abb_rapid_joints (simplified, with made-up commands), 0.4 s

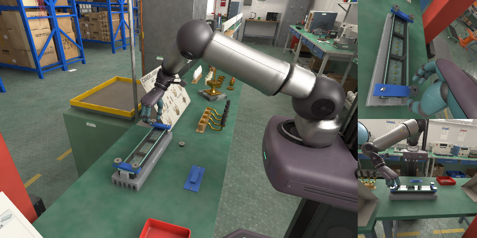R joints -2 70 -53 75 -92 -85 48, 587 -151 916, 0 -1 -100, 43 90 -1, 38, tips 15 20 124, 24 73 125, 7 73 125, -10 40 66, -21 40 58. Torso joints 752. Base. Camera 258 587 1376, 24 -84 -49, -95 -30 4
MoveAbsJ [-1.7,70.3,-53.5,75.4,-91.5,-85.5,47.5], v10, fine, tool0;
g_MoveTo 38.1;
Set_thumb [15.0,20.0,124.1];
Set_index [23.9,73.0,125.3];
Set_middle [6.6,73.2,124.8];
Set_ring [-9.8,40.3,65.7];
Set_little [-21.4,39.7,58.4];
Set_torso [752.0];
Set_base [0.0,0.0,0.0];

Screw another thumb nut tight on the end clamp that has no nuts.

MoveAbsJ [3.1,80.3,-55.0,46.1,-112.1,-108.5,16.9], v300, fine, tool0;
g_MoveTo 38.2;
Set_thumb [14.9,20.2,124.1];
Set_index [23.8,73.5,125.1];
Set_middle [6.6,73.0,124.8];
Set_ring [-9.7,40.2,65.4];
Set_little [-21.4,39.2,59.4];
Set_torso [751.1];
